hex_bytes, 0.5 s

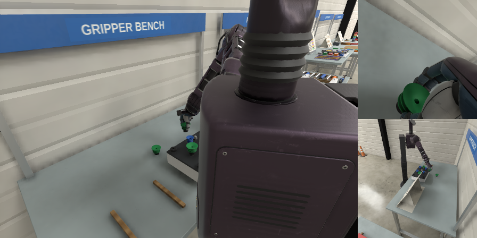R 20 475 807, 0 100 1, -35 -1 94, 26, tips 13 18 104, 20 57 105, 5 57 105, -8 35 47, -18 35 43. Base. Camera 635, -1 47 88, 100 3 0

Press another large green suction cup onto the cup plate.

6845DB6748028137C2DB78008008008008008008008008007F480B802800800800800800800
